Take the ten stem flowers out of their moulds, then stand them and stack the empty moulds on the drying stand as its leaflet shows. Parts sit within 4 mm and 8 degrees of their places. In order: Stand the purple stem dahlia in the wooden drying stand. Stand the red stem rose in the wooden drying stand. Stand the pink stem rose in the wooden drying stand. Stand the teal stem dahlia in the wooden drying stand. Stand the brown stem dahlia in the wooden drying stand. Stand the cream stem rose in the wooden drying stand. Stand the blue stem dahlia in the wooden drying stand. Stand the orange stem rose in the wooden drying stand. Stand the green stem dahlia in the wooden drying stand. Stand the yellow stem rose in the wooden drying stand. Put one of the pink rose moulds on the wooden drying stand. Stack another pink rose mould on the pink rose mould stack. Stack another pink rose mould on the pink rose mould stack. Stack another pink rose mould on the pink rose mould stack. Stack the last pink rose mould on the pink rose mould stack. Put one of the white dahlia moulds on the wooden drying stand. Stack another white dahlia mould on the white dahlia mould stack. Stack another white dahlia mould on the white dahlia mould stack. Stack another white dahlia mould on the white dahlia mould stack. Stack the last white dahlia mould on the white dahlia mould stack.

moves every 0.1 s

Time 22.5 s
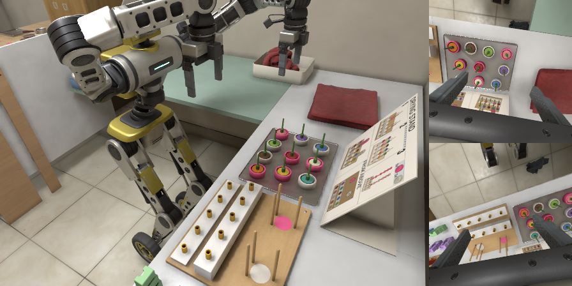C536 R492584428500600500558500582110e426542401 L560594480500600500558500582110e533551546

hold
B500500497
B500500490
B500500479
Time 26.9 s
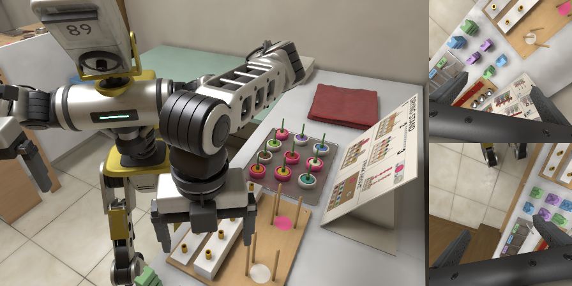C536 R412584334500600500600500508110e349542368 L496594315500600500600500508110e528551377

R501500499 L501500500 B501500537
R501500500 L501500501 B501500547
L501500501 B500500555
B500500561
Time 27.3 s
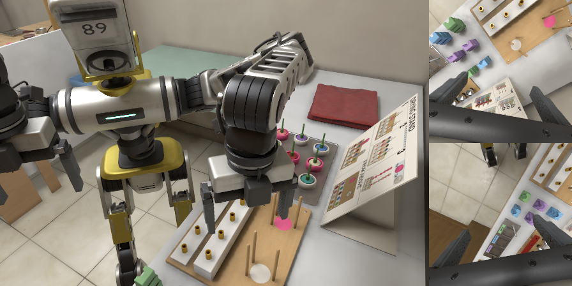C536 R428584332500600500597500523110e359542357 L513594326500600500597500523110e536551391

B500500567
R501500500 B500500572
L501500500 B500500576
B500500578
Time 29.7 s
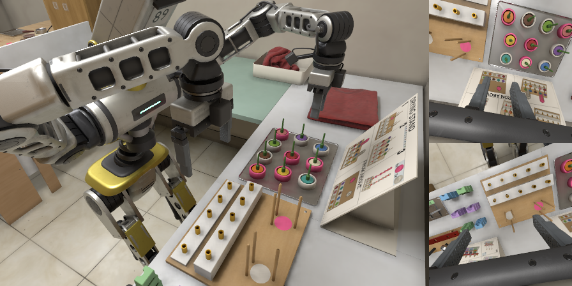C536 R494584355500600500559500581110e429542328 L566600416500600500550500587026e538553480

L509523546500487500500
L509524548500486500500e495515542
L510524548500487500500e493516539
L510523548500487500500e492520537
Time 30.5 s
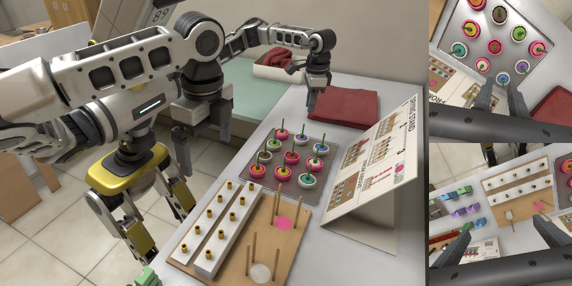C536 R494584355500600500558500581110e429542328 L575621458500600499510501600026e532573514

L509526547501487501500
L509528543501488500500
L507535533500491500500
L504540521500495500500
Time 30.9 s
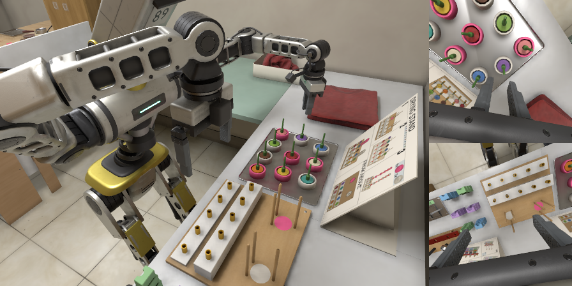C536 R494584355500600500559500581110e429542328 L579633474500600500495500600026e527584523

L502534509
L501524502500499499500
L500512500
hold
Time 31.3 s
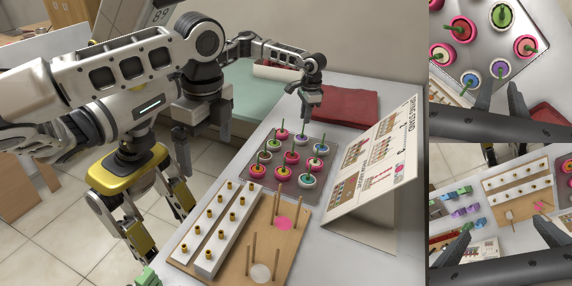C536 R494584355500600500559500581110e429542328 L580644476500600500492500600026e526587525

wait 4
L500499499
hold
hold
hold
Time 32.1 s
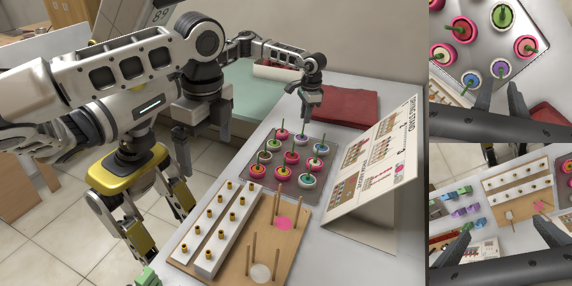C536 R494584355500600500558500581110e429542328 L580644476500600500493500600026e526587525

L500508500
L500517500
L501524501e503506499
L501527501e504506498
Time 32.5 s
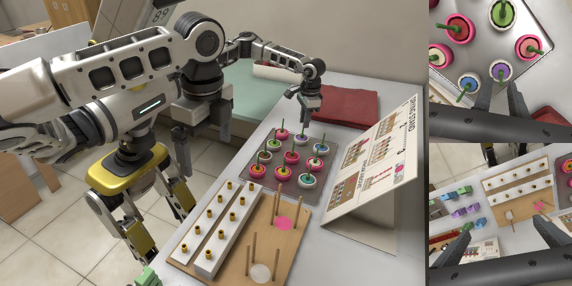C536 R494584355500600500559500581110e429542328 L580650476500600500493500600026e526588524

L500522500e502503498
L500514500500500500500e502501499
L500507501
L500502500
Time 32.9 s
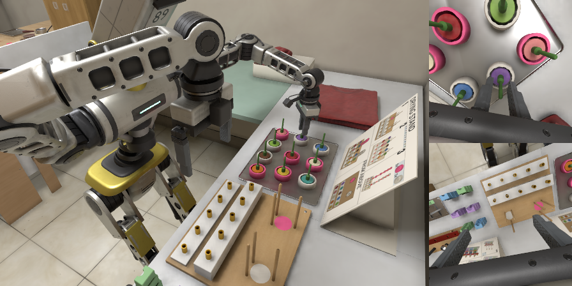C536 R494584355500600500558500581110e429542328 L580657476500600500493500600026e527589524

hold
L500500500500500500480
hold
hold
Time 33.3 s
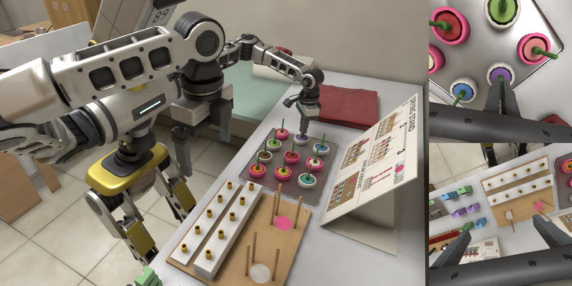C536 R494584355500600500558500581110e429542328 L580657476500600500493500600005e527589524

hold
R500500500501500500460 L500498500
R502501502503501499460 L500490500500500500497
R504503504506502498460 L499480498499500501500
R505506506511503497477 L496470492494500503500
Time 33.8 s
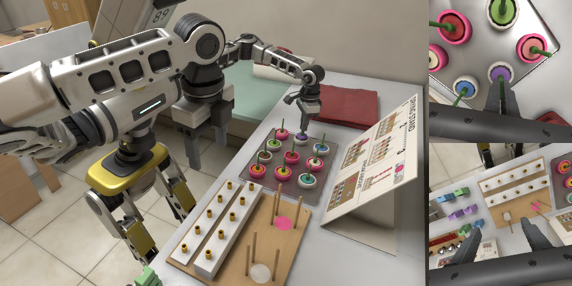C536 R495585356502600504560496580069e429544327 L580653476499600499493501600005e526588524

R507507507514504496500 L492462485490500506506
R508507508516505495500 L488460479487501509500
R509507509517506495500 L486463474485501510500
R509508509517506495500 L484469469484501510500
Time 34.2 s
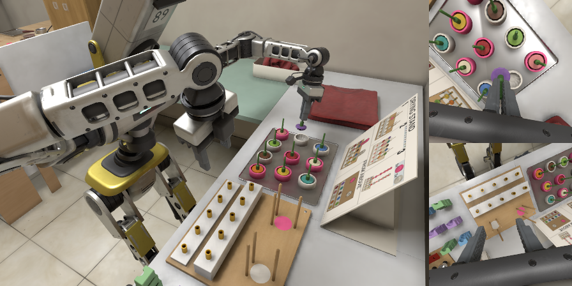C536 R499588359510596527564473572054e426550321 L575636467487597481492518598005e526587524

R509507509517505494500e491516487 L481475465484501509500
R509507509517505494500e492516488 L478481461484501509500
R509507509517505495500e493518488 L477483459484501510500
R510506508517505495500e493519489 L478484459484501510500
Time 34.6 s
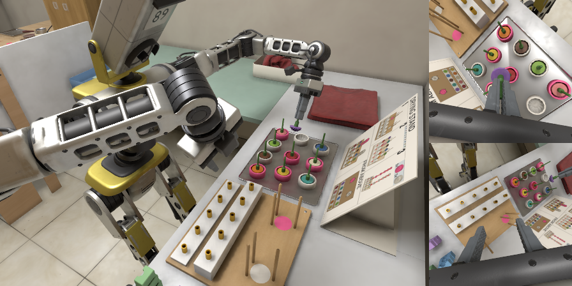C536 R503591363521584549566450557054e423558316 L565627451473587459489539591005e528586523

R510506508517505495500 L478484459484501510500
R509506508517505495500 L478483459484501510500
R509505508517506494500 L478483459484501509500
R509505507517506494500 L478483460484501509500
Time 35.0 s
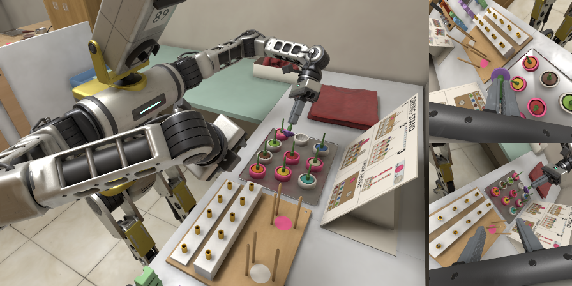C536 R507594367533567567564432536054e420567311 L554619433460570441483558580005e530585520

R509505507517505495500 L478482461484501510500e506497493
R509505507517505495500 L478482460484500510500e507495491
R509506506517505495500 L478482460484500509500
R509505506517505495500 L478482461484501509500
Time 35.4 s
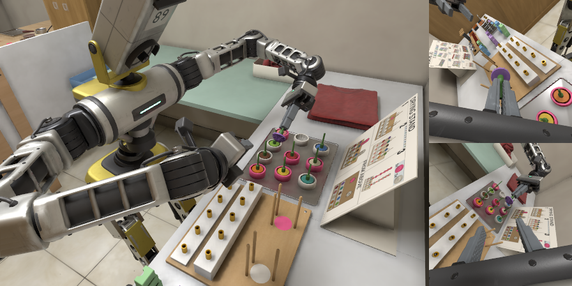C536 R512596370544544578560421512054e418578308 L544611415450547427474572565005e533584516

R510505506517505494500 L479482462484501510500
R509504507517505494500 L479481462484501510500
R510503507517506495500e499525498 L480481462484501509500
R510501510516505495500 L481482464484501509500
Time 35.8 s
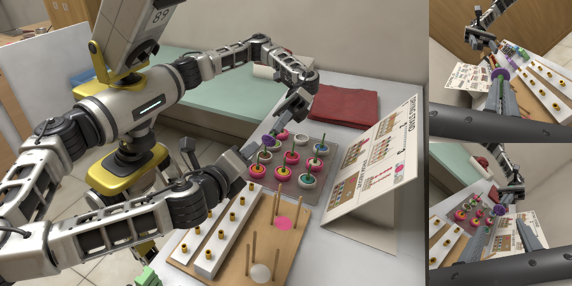C536 R516598372553519582552416485054e417589307 L534603399443521420463580547005e538585509

R511499513515504495500 L482484468486500508500
R509499511512504497500 L486488475490500507500
R506499508508503498500 L491492483493500504500
R503499504 L496496492496500502500
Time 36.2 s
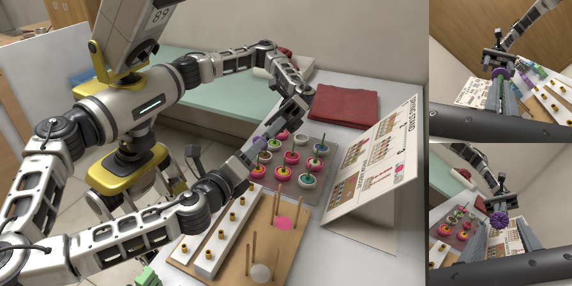C536 R520597377558502581547417469054e420599308 L528598388442503419455582535005e542589502

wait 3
R500500500
hold
hold
L500500501
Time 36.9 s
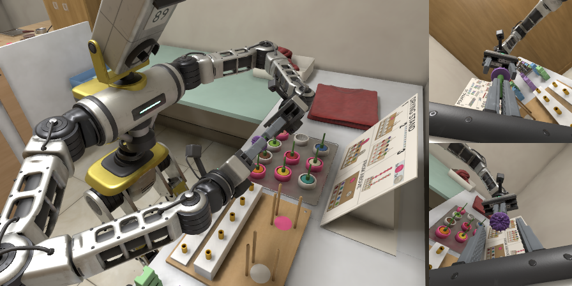C536 R520597377559500581546417467054e420599308 L527597387442500419454582533005e542589501

hold
hold
hold
R503500504 L497500496
R505500508 L495500492
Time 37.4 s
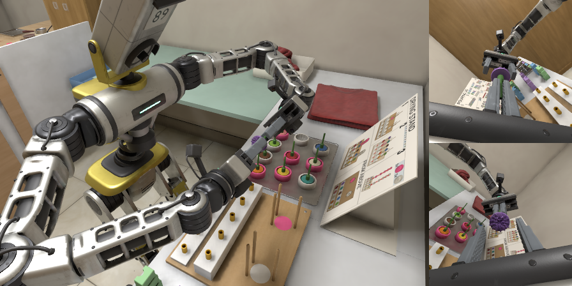C536 R520597377559500581546417467054e421599308 L527597387442500419454582533005e542589501

R505500508e506500501 L495500492e503497494
R504500506e506499501 L496500495e502497496
R502500504e504500501 Le500499499
Re501499500 L499500499
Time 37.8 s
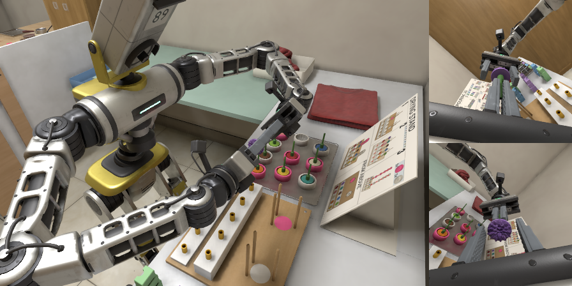C536 R522597381559500581546417467054e423599308 L525597384442500419454582533005e543589499

hold
R500500499500500500481
hold
hold
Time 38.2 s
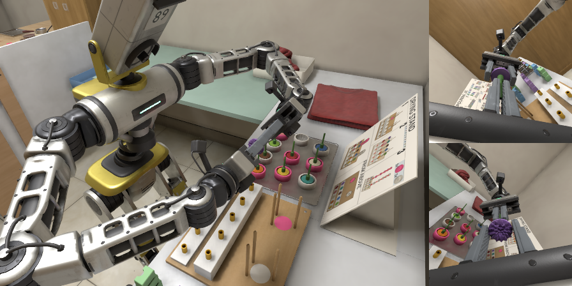C536 R522597381558500581546417467039e423599308 L525597384442500419454582533005e543589499

R500500500
L500501500500500500521
R500500500500500500494
L500500500
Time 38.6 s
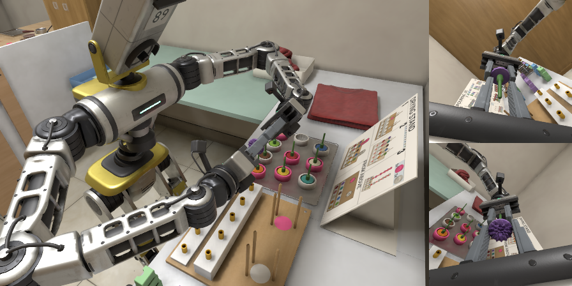C536 R522597381559500581546417467039e423599308 L525597384442500419454582533026e543589499

hold
R499500499 L501500502
R494500492 L505500508
R490500486499500501500 L510501515501500499500
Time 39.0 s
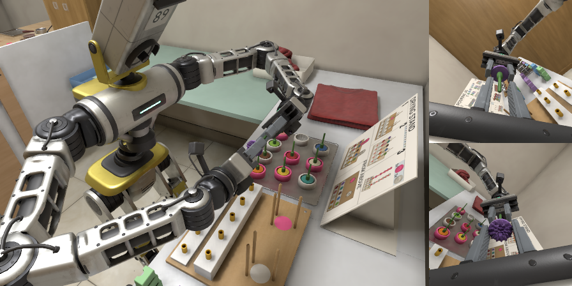C536 R521597378559501581546418467039e422599308 L527597386442500419454582533026e543589500

R492502493494500504500 L513505520505500496500
R498504505488499508500 L513510522509501494500
R501505511485500510500 L513514523512500492500
R502506513484500511500 L513516522514500490500e492487512
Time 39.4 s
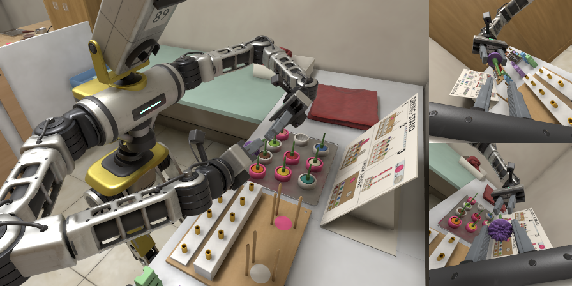C536 R520599380557522579557420482039e421588308 L533602396443518420463581545026e539586507

R502505513484500511500 L512516522515500490500
R503505513484500511500e515450514 L512516522515500490500
R503505513484500510500e516450519 L512516523515500490500
R502505512484500510500 L513515523515500490500
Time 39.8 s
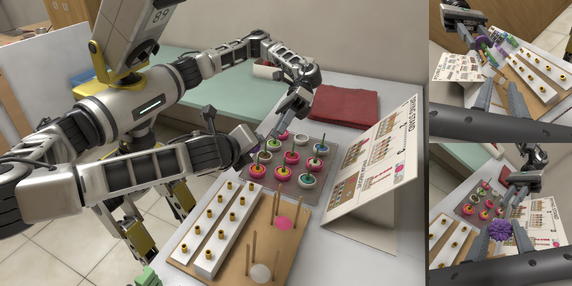C536 R521602386551549571570428500039e428566313 L538609406448544427476574563026e536582511

R501505512484500511500 L513515523515500490500
R501505512484500511500 L513515523515500490500
R502504512484500511500 L513515524515500490500
R502504512484500511500 L513515524515501490500
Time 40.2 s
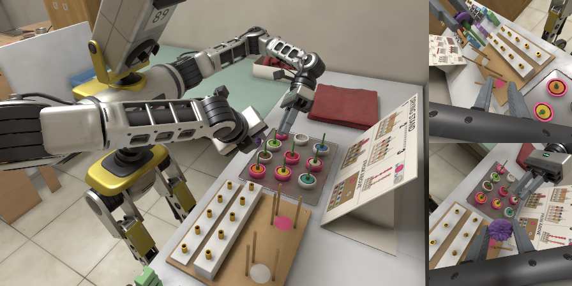C536 R522604391540573556581444516039e436549326 L545616416457567440487561578026e535580513

R501504512484500510500 L513515524515501490500
R501504511484500510500 L513515524515500490500
R500503511484500511500e517479540 L513514524515500490500e498494501
R500503511484500511500e517483542 L514514524515500490500e498493501
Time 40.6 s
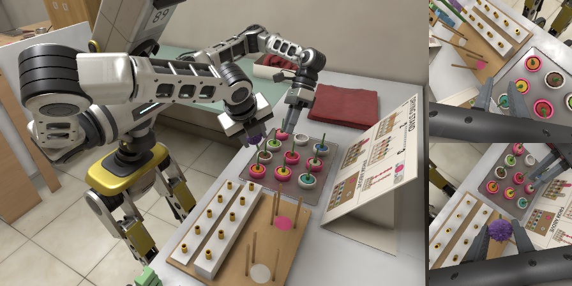C536 R522605396525590536589464527039e445538342 L551622427469585457495544590026e534579514

R501503511484500510500e518488541 L514514524514500490500
R501503511485500510500e519493540 L513513524514500491500
R500502511485500511500 L514513525515500490500
R500505510485500511500 L514513525515500490500
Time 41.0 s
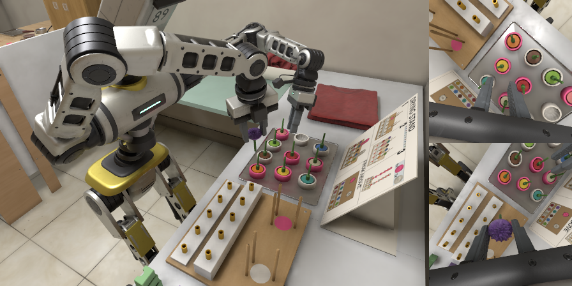C536 R523606400509599513594487533039e453535360 L557628438483596477501524597026e533577514

R501520509486500509500 L514513525515500490500
R500537507489500507500e524519518 L514514524515500490500
R500546504494500504500e524526498 L512521521513500492500
R501546501e521528486 L509528516510500493500e502509500
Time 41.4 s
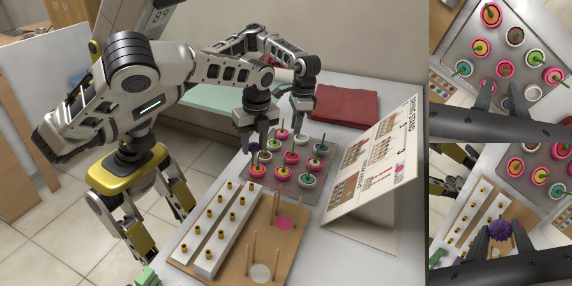C536 R523623403500600500594500534039e464543368 L563637447497600497502503600026e533577514

R500537500e514521488 L505527509506500496500
R500525500 L502521504
R500513500 L500511501
hold
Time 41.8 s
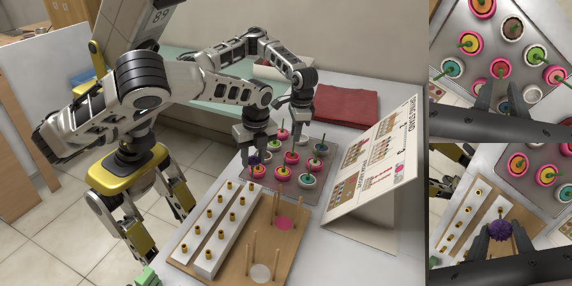C536 R523632403500600500594500534039e468549365 L564644449499600500502500600026e534580514

L500500500
hold
R500501500 L500501500
R500509500e504506496 L500507500
R500518499e507513493 L500516501e501508500
R500521500e507514495 L501524500
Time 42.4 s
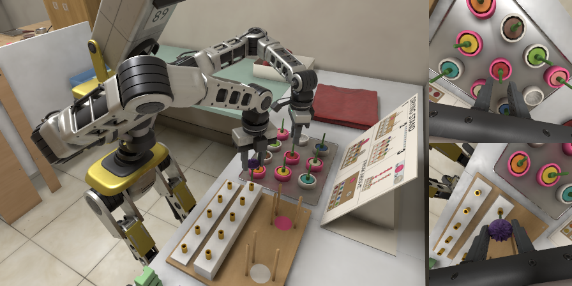C536 R523636403500600500594500534039e470552363 L564648449499600500503500600026e534582514

R500520500e507514495 L500527501
R500516500e506513495 L500521500500500499500
R500513500e505511496 L500514500
R500507500 L500506500
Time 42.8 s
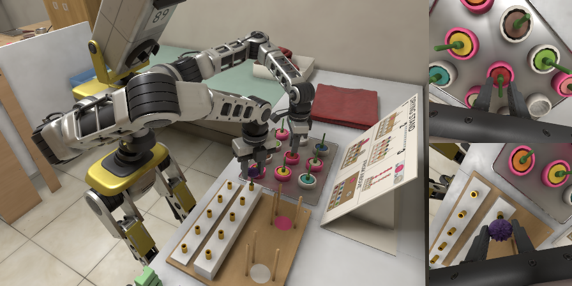C536 R523644403500600500594500534039e473558361 L564657449500600500502500600026e535584513

R500502500
L500500500
R500501500500500500515 L500500500500500500480
hold
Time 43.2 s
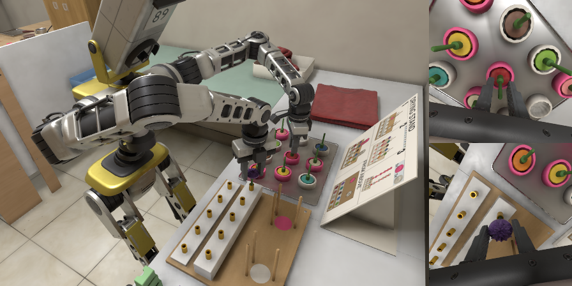C536 R523644403500600500594500534052e473558361 L564657449500600500502500600008e535584513

L500500500
hold
R500494500 L500495500
R500485500 L500486499500500500497
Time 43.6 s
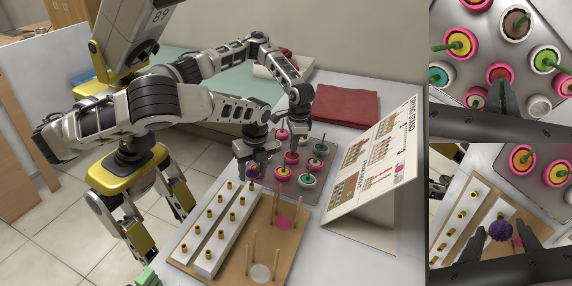C536 R523643403500600500594500534054e473558361 L565657449500600500502500600005e535584513

R500478499503500498500 L498474496497500502500
R500475498508500495500 L495464492492500506500
R501476497512500492500 L492460487488500508506
R501480496514500490500 L491461483486500509500
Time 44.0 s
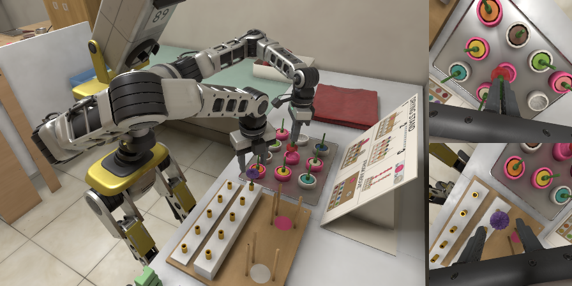C536 R523633402508599511594489533054e467553353 L562642446493599489502511599005e533583516

R501483495515500490500 L489467480485500511500
R501484493516500490500 L487473476485500511500
R500485491515500490500 L485478474485500510500
R500486490515500490500 L484482472485500510500
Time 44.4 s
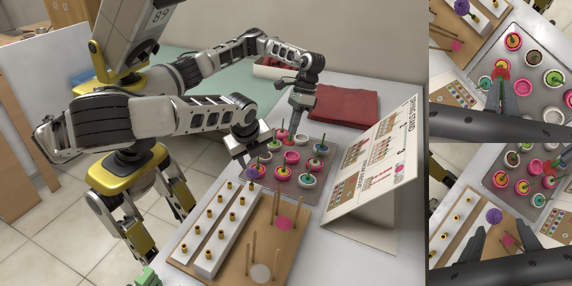C536 R523627400522593530591469529054e457554337 L557631438479593471499530595005e533582516

R500486490515500490500e476512467 L484484471484500511500
R500486488515500490500e475515468 L484484471484500511500
R499485488515500490500e475520469 L484483471484500510500
R499485489516500490500e476525471 L484483471485500510500
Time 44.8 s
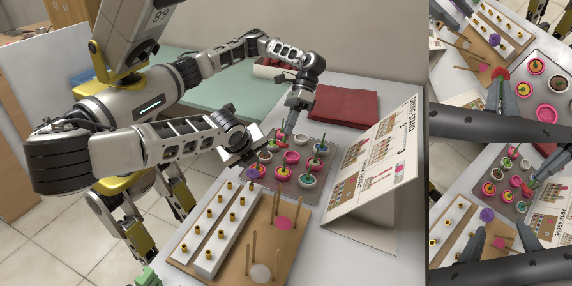C536 R523619394538577552583447518054e446561324 L549622423462577448491553584005e534583515

R499485489516500490500 L484483472485500510500e503500496
R499485488515500489500 L485483472484500510500e503499496
R499484489515500490500 L485483472484500511500
R499484489515500490500 L485482473485500511500
